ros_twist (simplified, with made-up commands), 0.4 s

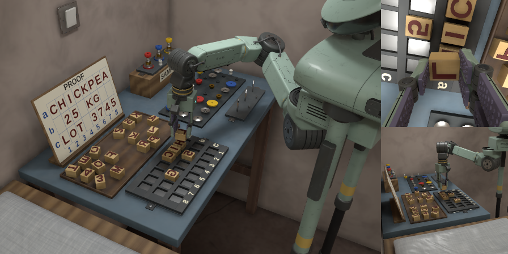R 580 147 87, 1 0 -100, 90 43 1, 35. Base. Camera -145 913 852, 54 -61 -58, -74 -68 2

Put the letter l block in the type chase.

twist: {linear: {x: -0.159, y: -0.120, z: -0.020}, angular: {x: 0.01, y: 0.00, z: -0.35}}
gripper: {position: 0.028}
cmd_vel: {linear: {x: 0.000, y: 0.000}, angular: {z: 0.000}}
